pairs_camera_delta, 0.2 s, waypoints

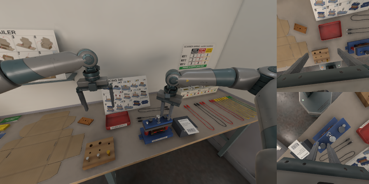R 170 153 582, 0 87 50, -82 -29 50, 35. L -213 81 514, 0 87 50, 97 -12 21, 128. Base. Camera 1376, 0 -86 -50

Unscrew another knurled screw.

R: position x=+0 y=+0 z=+0 rotation rx=+0.4 ry=+53.3 rz=+31.0 | L: position x=+0 y=+0 z=+0 rotation rx=+0.1 ry=+0.0 rz=+0.0 | base forward=+0 left=+0 turn_left=+0.0
